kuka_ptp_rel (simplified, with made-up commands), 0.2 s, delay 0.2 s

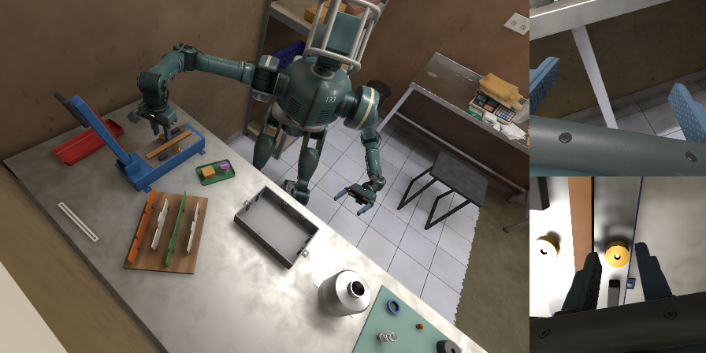R joints 116 77 -101 86 -85 105 18, 422 -497 892, 0 0 -100, -15 -99 0, 35. L joints -32 31 22 120 -64 43 -104, 382 277 744, 76 -65 -7, -61 -67 -42, 110. Torso joints 208. Base. Camera 975 -131 1585, -59 3 -81, -21 96 19

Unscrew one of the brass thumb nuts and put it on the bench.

R: PTP_REL {A1 0.01, A2 -0.07, A3 0.01, A4 -0.08, A5 0.00, A6 0.03, A7 -0.01}
R: GRIP(0.0)
